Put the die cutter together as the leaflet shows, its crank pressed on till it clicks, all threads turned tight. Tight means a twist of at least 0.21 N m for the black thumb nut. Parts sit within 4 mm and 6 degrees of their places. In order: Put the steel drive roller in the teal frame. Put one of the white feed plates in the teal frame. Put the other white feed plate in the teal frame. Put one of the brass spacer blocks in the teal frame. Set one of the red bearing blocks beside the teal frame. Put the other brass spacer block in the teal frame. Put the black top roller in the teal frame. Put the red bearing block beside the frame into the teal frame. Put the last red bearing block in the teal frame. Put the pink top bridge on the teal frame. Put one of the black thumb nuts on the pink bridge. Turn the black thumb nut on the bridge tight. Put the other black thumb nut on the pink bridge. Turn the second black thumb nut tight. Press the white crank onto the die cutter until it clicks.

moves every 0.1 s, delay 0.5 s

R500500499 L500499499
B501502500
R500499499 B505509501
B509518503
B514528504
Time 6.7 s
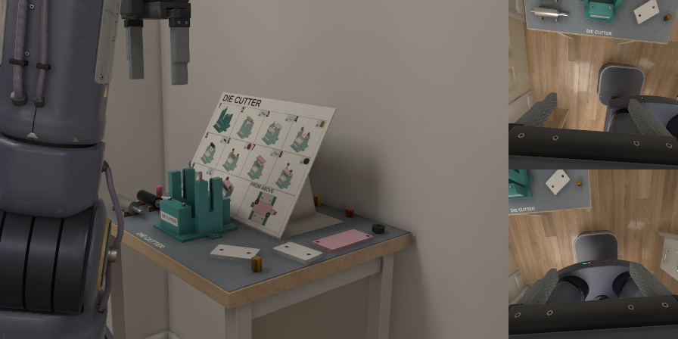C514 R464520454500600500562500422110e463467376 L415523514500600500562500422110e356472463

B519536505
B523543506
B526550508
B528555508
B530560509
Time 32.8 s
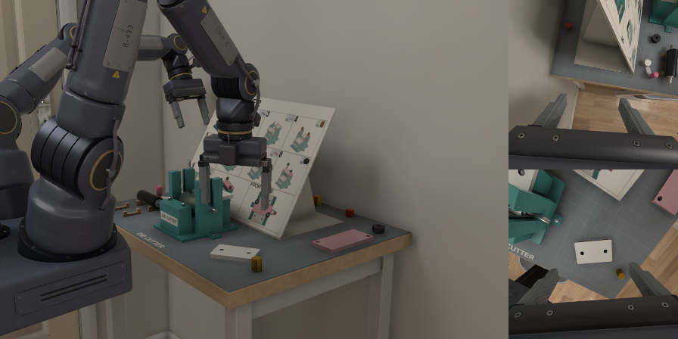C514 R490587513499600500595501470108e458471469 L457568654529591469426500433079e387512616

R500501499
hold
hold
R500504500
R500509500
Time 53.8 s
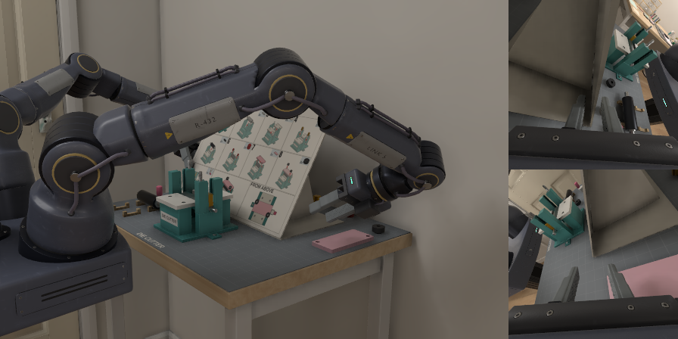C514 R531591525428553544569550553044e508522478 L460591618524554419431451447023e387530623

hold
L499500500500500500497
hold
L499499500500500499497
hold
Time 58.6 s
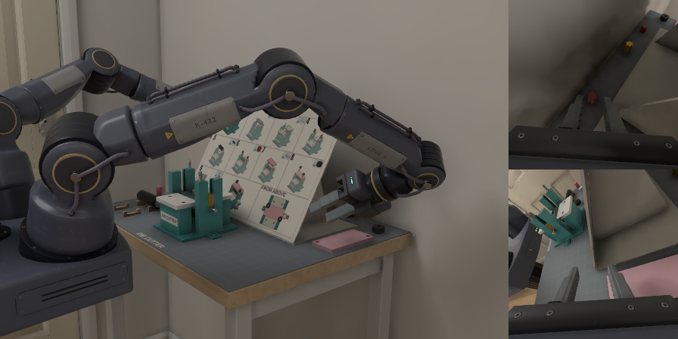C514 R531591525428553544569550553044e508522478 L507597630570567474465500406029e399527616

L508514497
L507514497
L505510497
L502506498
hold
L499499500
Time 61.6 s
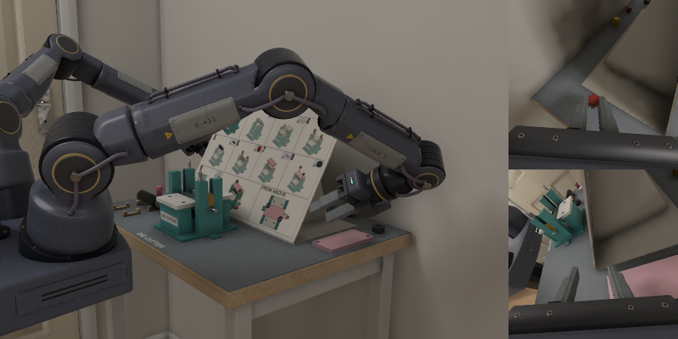C514 R531591525428553544569550553044e508522478 L474594637568567471460501408015e375519622

L470497440499514500500
L477499435499515500500e494486489
L483500434500515500500e501489492
L487501434500515500500
L487502433500516500500
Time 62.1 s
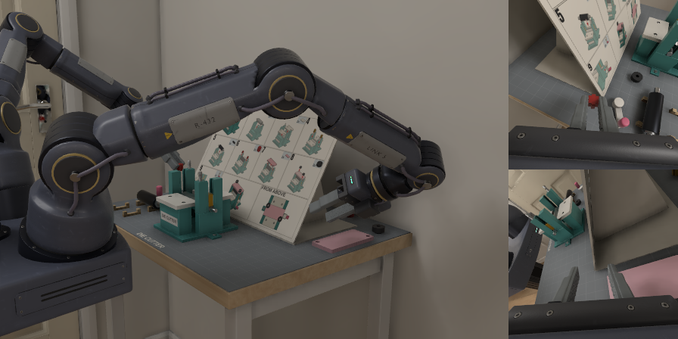C514 R531591525428553544569550553044e508522478 L448589617563567461447501415015e353506617

L488507438500515500500
L489512444500513500500
L492521461500509500500
L495528478500505500500
L497526491500502500500
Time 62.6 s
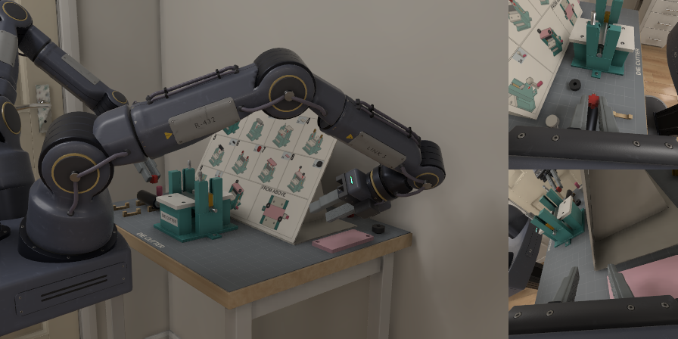C514 R531591525428553544569550553044e508522478 L438589583551567446427500432015e348499611

L498517498
L499508500
L499503500
hold
hold
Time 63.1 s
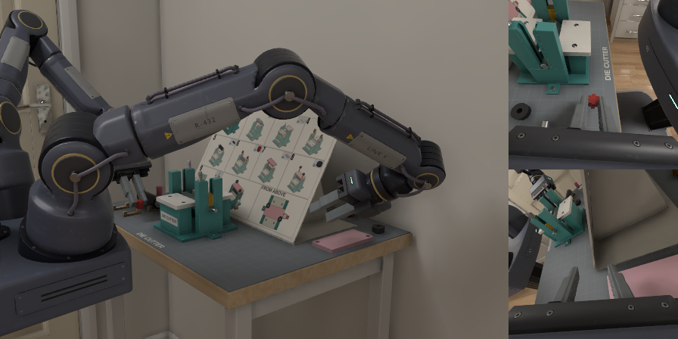C514 R531591525428553544569550553044e508522478 L434599562541567438416500446015e356505616

hold
L500501500
L500503500
L499504500
L499504500
L499504500
L499504500
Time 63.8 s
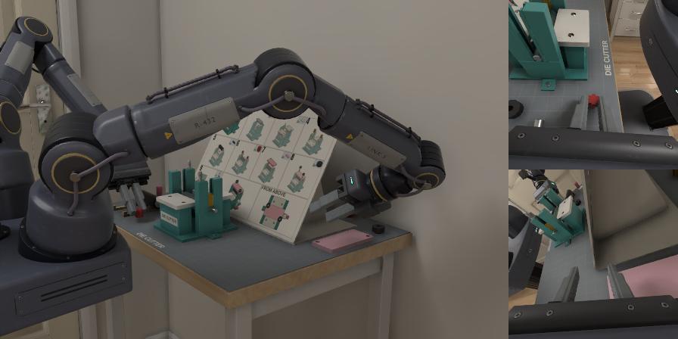C514 R531591525428553544569550553044e508522478 L434603562541567438416500446015e358508618

L499504500
L499504499
L499503499
L499499500
hold
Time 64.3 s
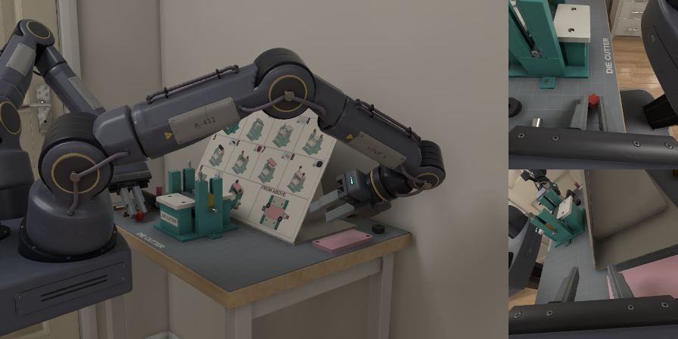C514 R531591525428553544569550553044e508522478 L434605562541567438416500446015e359510619

hold
L499500499
hold
hold
R496499505
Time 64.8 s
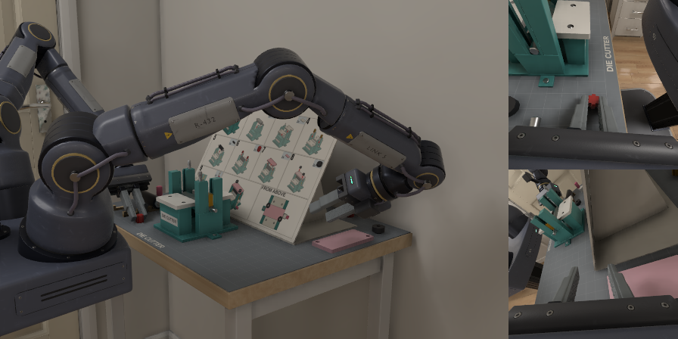C514 R531591525428553544569550553044e508522478 L434606562541567438416500446015e359512620

R492499510
R489499515
R488499516
R487499517
R487499517
R487499515
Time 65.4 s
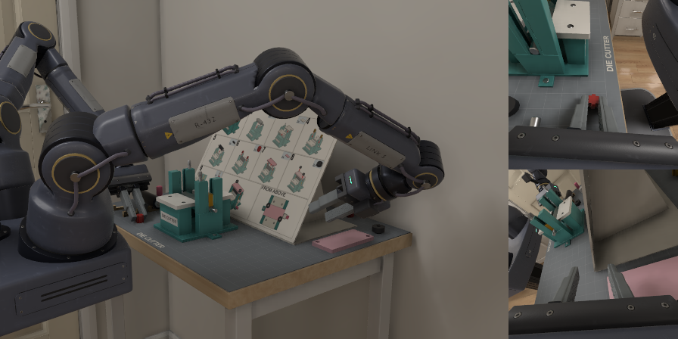C514 R531591527428553544569550553044e508522478 L434606562541567438416500446015e359511620

R490499511
R494499506
R497499502
hold
R499499499500500500497
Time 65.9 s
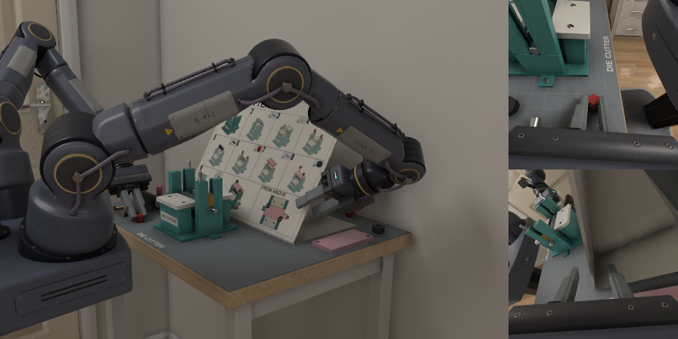C514 R525591535428553544569550553044e507519481 L434606562541567438416500446015e359511620

hold
hold
hold
R499499499500500500497
hold
R499499500500500500497
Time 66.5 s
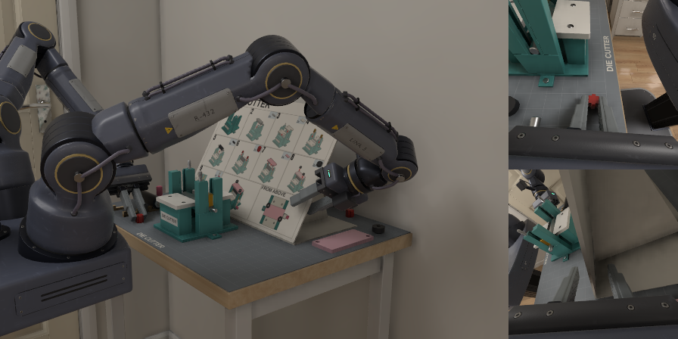C514 R523591538428553544569550553044e506517482 L434606562541567438416500446015e359511620

hold
R499500500500499500497
hold
R499499499500500500497
hold
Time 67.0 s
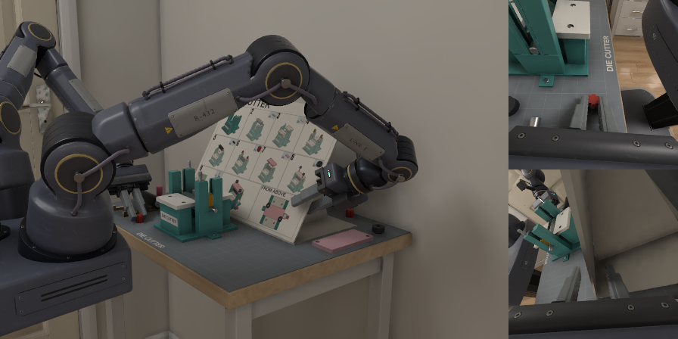C514 R523591538427553544569550553034e506517482 L434606562541567438416500446015e359511620

R500499499500500500497
hold
R499500500500500500497
hold
R499499500500500499497
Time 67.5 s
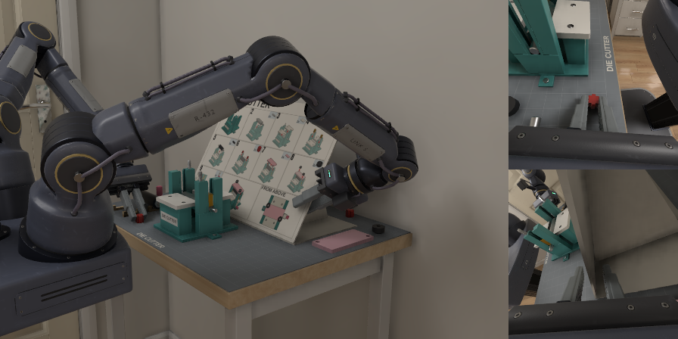C514 R523591538427553543568550553028e506518483 L434606562541567438416500446015e359511620

hold
R499499499500500500497
hold
R499499499500500500497
R499499500
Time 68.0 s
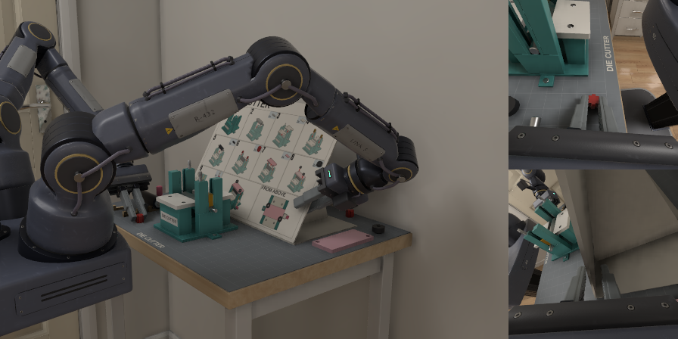C514 R523591538427553543568550553019e506518483 L434606562541567438416500446015e359511620

R499499500500500500497
hold
R499499500501500500497
hold
R499500499500500500497
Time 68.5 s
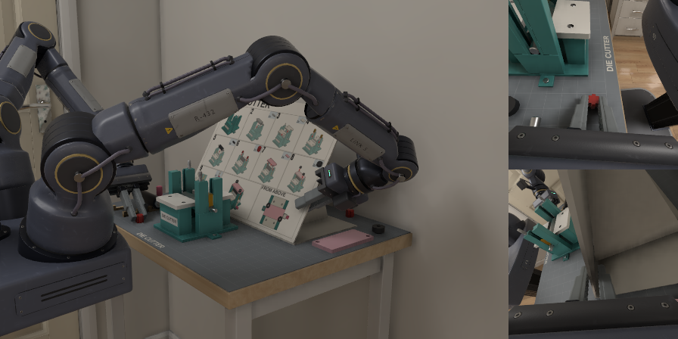C514 R523591538427553543568550553013e506518482 L434606562541567438416500446015e359511620

hold
hold
hold
R494500506 L499499499500500500520
R488500513500500499507 L499498500
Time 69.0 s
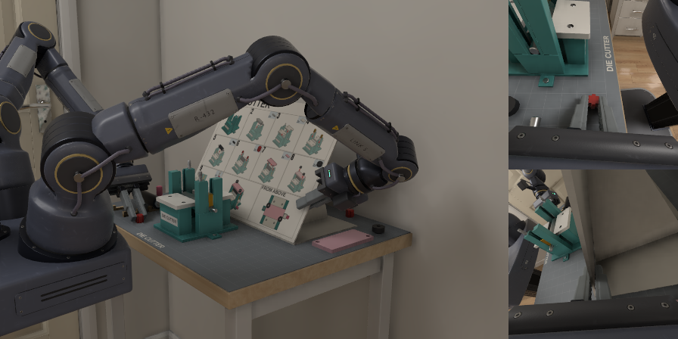C514 R523591538427553544568550554003e506518482 L434606562541567438416500446015e359511620

R482500521 L499491500
R480500525 L500481502501500501500
R478499527501500500500 L500469507505500504500
R477499527 L500463514510499507515
R478498526 L500470522516498510500
R477498527 L500480528520497514500
R479498526e494497516 L500490531522497515500
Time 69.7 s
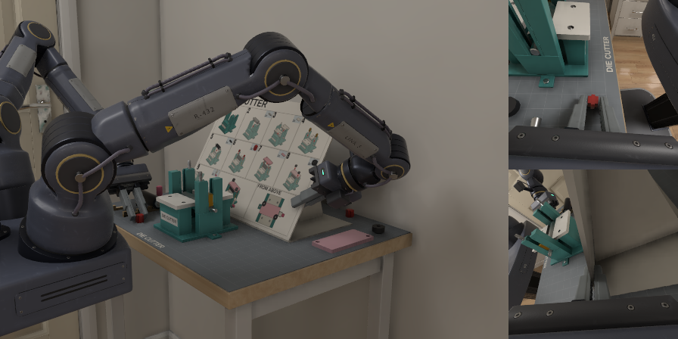C514 R519591542427554543568550553003e505516484 L434605562541567438416500446026e358510619

R479498526 L500496533522497516500
R478498526 L499501533522497516500
R478499525 L499504532521497516500
R479499524 L499509528519498514500
R480499524 L499513523516498512500
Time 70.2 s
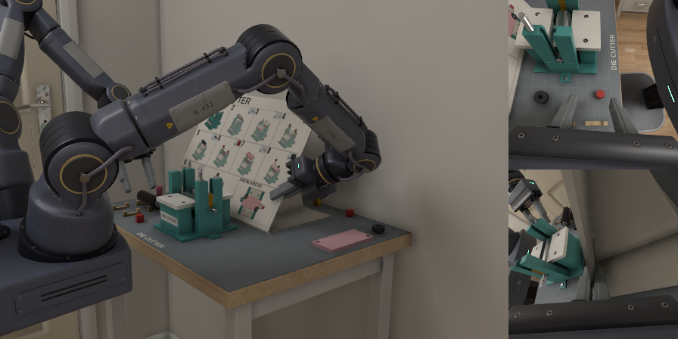C514 R508591556428554543569550553003e503513490 L434591571531584455417500444050e360487601

R484499519 L498515514510499508500
R488499513501500500540 L499514506
R494498506501500500540 L499508501
R497498502501500500540
R499499500501500500540
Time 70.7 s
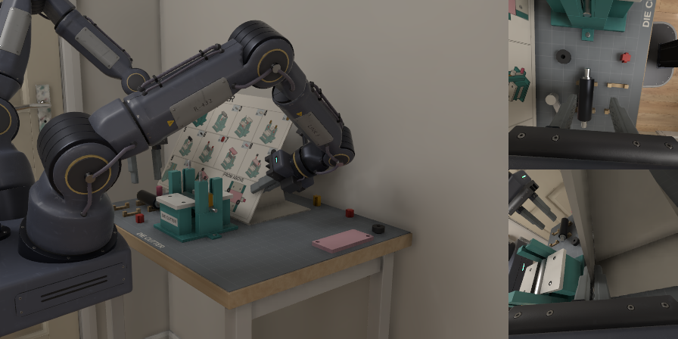C514 R498591570428554543569550553003e500512497 L435591588507599491420500439050e373480589

R500500499500500500533
hold
hold
hold
hold
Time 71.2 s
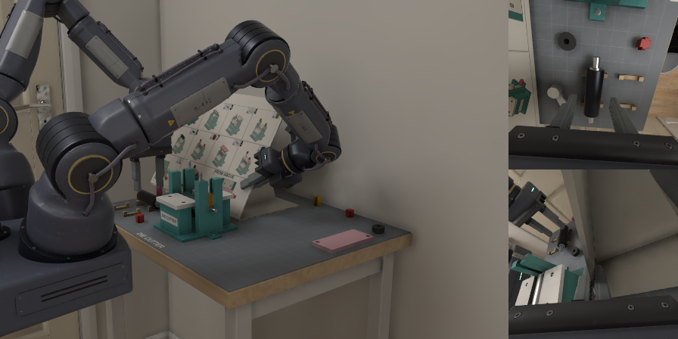C514 R493591576427553543568550553011e498512500 L435597592500600500421500439050e380481589

hold
R505499492
R511499485
R518499477
R523500475500502497500
R531502483500509489500
R535504497500517481484
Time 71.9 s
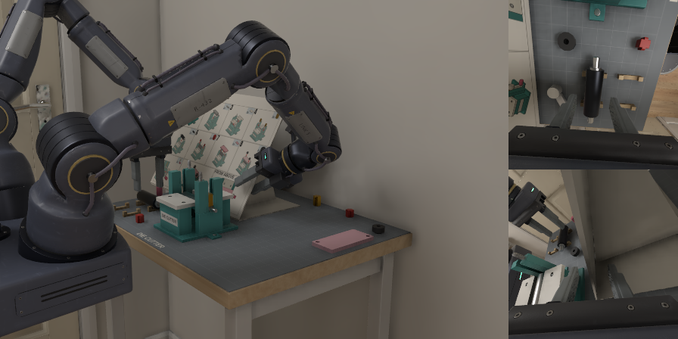C514 R493591576427553543568550553044e499512500 L435597592500600499421500439050e380481589

R537504510500523476500
R537504517501527475500
R537503522501529477500e485479500
R535502523502528481500e489487506
R533502527502527486500
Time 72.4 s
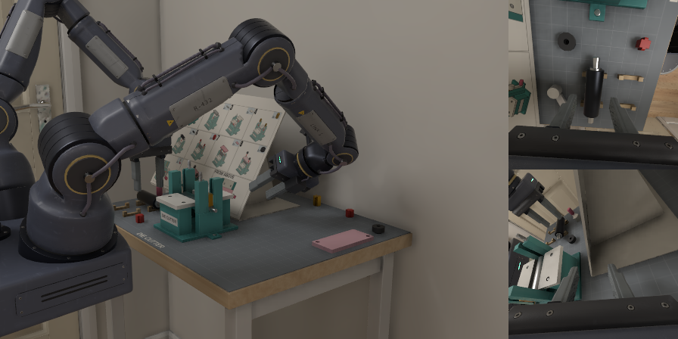C514 R504592566433558547574545550044e500510493 L435597591500600499421500439050e380481589

R530503529501524490500
R524503531500519494500
R519502531499514497500
R512502524499509500500
R507500516499506500500
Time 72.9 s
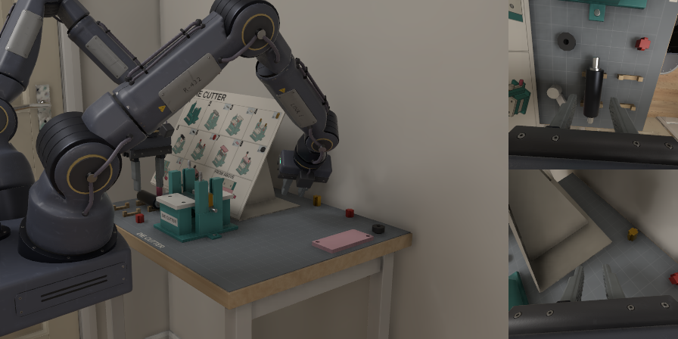C514 R523594575487574566599510509028e493499491 L435597591500600499421500439050e380481589

R503500507
hold
hold
hold
R499499500
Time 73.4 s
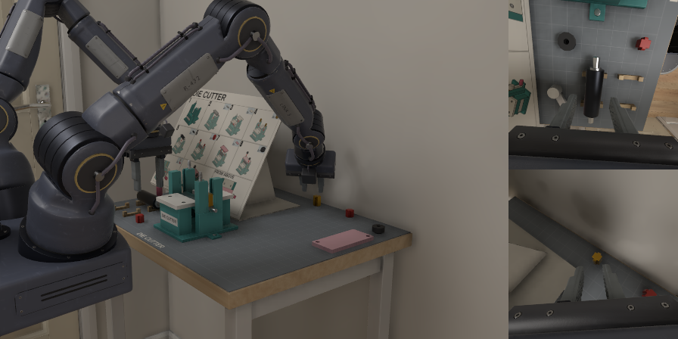C514 R535596589514574566598501478028e490501504 L435597592500600499421500439050e380481589

hold
R499502501497503501500
R500506501493507502500
R501509504492510503500
R502511505492510503500
R502513506494507502500
R502513507497504500500
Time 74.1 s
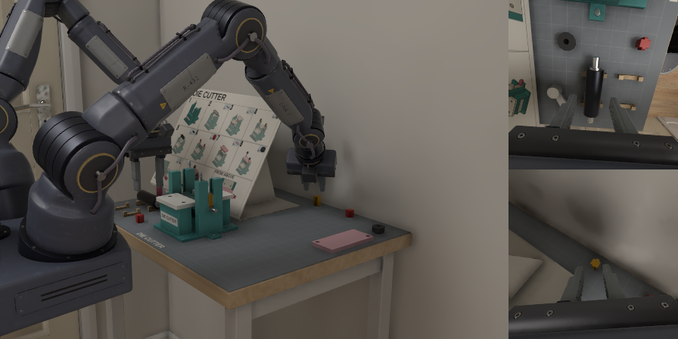C514 R536596591516574565597500475028e489501507 L435597592500600499421500439050e380481589

R503512507499502500500
R503510506
hold
R500502500
hold
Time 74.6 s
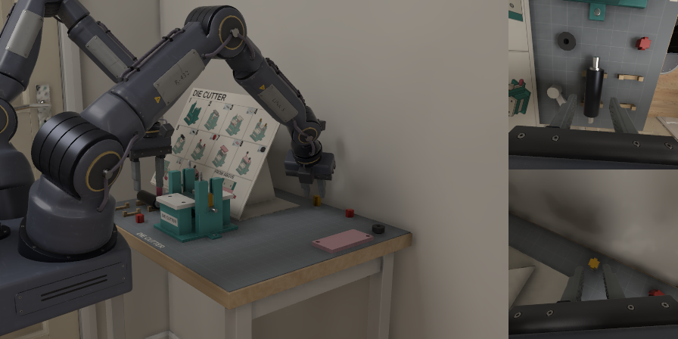C514 R537601594521582553593501462028e480504521 L434597592500600499421500439050e380481589

R499499499500500500472
hold
hold
hold
hold
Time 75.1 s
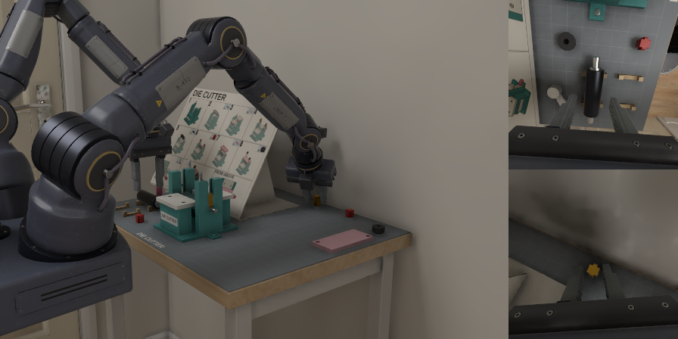C514 R538605596521583551592501461028e480508524 L434597592500600499421500439050e380481589

hold
hold
hold
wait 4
R500492499
R499483497
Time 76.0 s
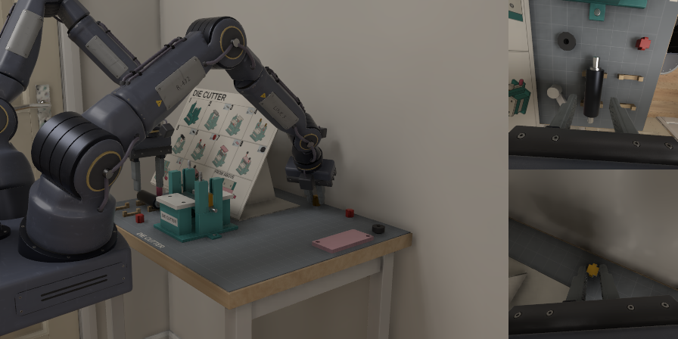C514 R538605596521583551592501461018e480508524 L434597592500600499421500439050e380481589

R497472489500499500500
R493468477500497500500
R490471462500496499500e496468469
R487482452500495500500e501470462
R487497449500495500500e508479460
R488508452500495500500
R491519466500496500500
R495523481
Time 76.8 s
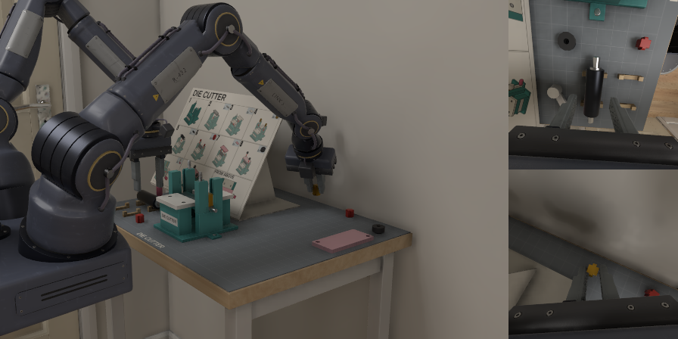C514 R537596592521583552593501462018e478500519 L434597592500600499421500439050e380481589

R497521492
R498514497
R499507499
R499502499
R499499499500500500500
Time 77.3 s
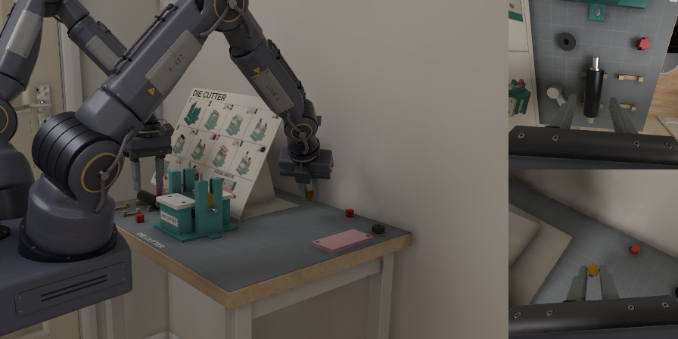C514 R531596569517583554595500470018e482491500 L434597591500600499421500439050e380481589

hold
R500499500
R500501500
R499504500
R499505499
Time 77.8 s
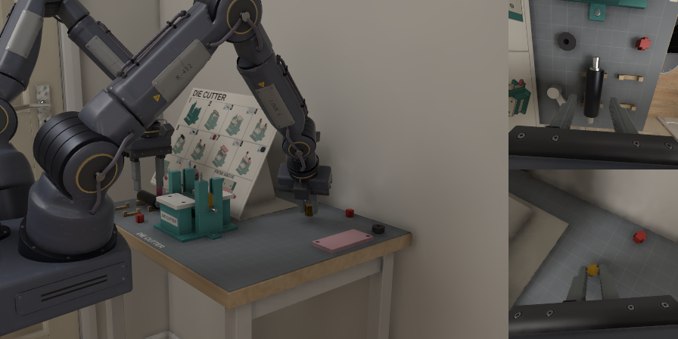C514 R531603567516583553595500470018e486494498 L435597592500600499421500439050e380481589

R499505499
R499504500
R499504500
hold
R499499499
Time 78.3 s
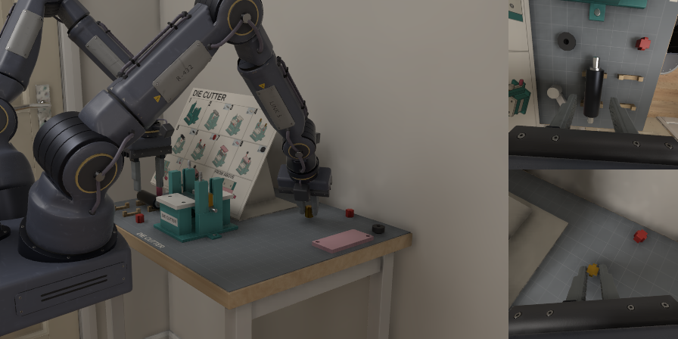C514 R531604567516583553595500470018e487495498 L435597592500600499421500439050e380481589

hold
hold
hold
hold
hold
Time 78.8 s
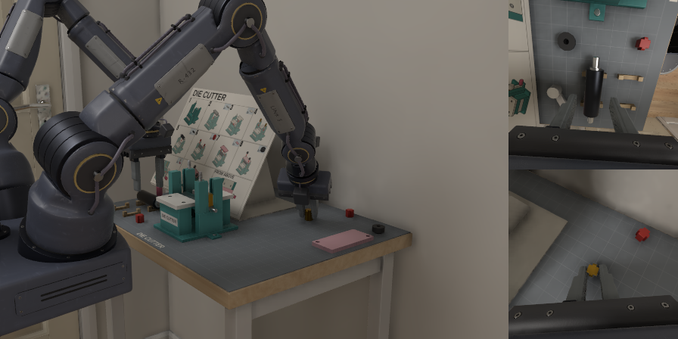C514 R531605567516583554596500470018e488496498 L434597592500600499421500439050e380481589

R500499499500500500516 L494494505
R500498499 L489488511
R500491499 L483483517
R499481500499501500500 L480484519
R499469500495504502500 L482490516
R500463500490508504500 L489499510
R501470500484513507500 L495502505
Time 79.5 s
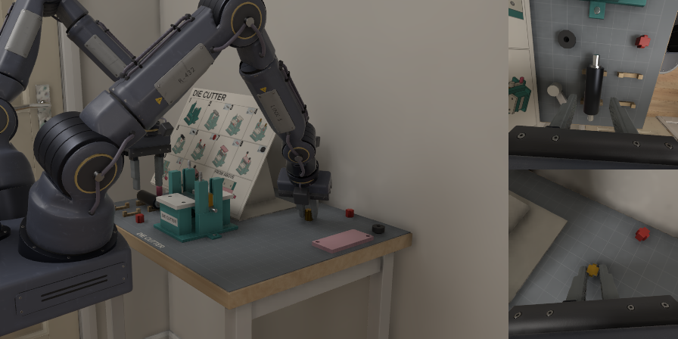C514 R531605567516583553595500470018e488496498 L433595593500600500421500439050e379481589

R501483500479518510500
R500497500476521512500
R499505499477521513503
R498514499481518512500
R498518499486514510500
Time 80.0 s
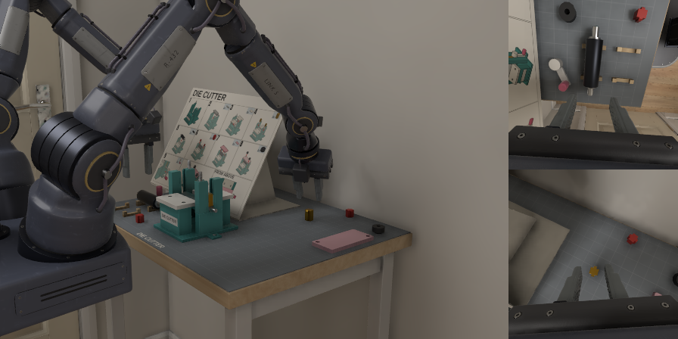C514 R531593567516588544593501463034e477489505 L426591600500600499421500439050e370479589

R498519499492509507500
R499514499497504503500
R499508499
hold
R499500499
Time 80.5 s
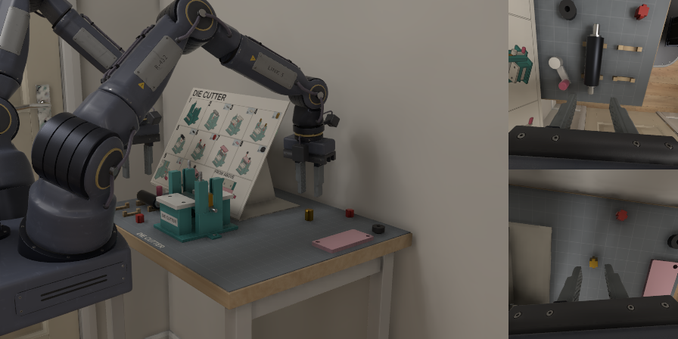C514 R531594567504600505575500434034e466499528 L426591601500600499421500439050e370479589

hold
hold
hold
R500504499500498500500
R500509499500496500500
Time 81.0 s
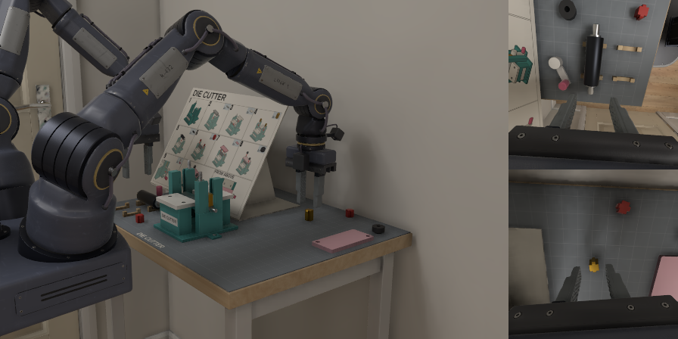C514 R531599567500600500571500430037e469507532 L426591601500600499421500439050e370479589

R500511498500495500500
R500509498500496500500
hold
R499501499500499500500
hold
R499499500500500500463
